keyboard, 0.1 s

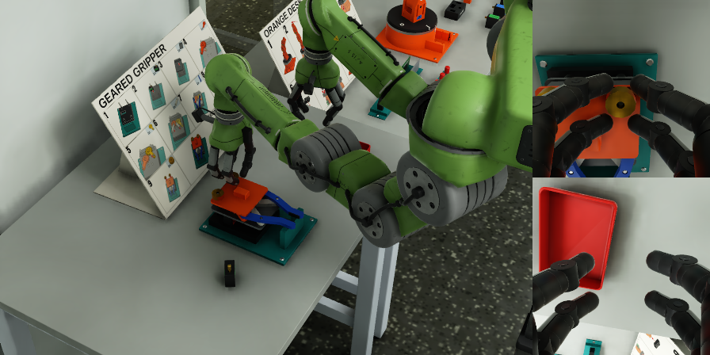R 105 1147 1476, 0 100 -1, -96 0 27, 39, tips 18 -28 147, 18 27 147, -18 27 147, -18 -27 147. L -77 1186 1327, 0 100 -1, 54 1 84, 12, tips 18 14 146, 18 -14 147, -18 -14 147, -18 14 147. Base. Camera 2130, 0 67 74, 100 0 0

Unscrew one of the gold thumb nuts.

L> f1 e13
